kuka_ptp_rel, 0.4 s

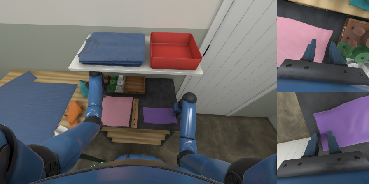R joints 9 5 103 5 -109 -7, 460 -255 27, 0 8 -100, 0 100 8, 28. L joints 9 27 80 0 -107 -99, 588 296 72, 0 0 -100, 100 0 0, 38. Torso joints 619. Head 3 54. Camera 103 4 794, 58 3 -81, 5 -100 0

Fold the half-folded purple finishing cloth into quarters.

R: PTP_REL {A1 -0.12, A2 -0.30, A3 -1.31, A4 -0.05, A5 1.62, A6 -0.03}
R: GRIP(28.2)
L: PTP_REL {A1 0.01, A2 -0.02, A3 0.05, A4 0.01, A5 -0.02, A6 -0.01}
L: GRIP(38.5)
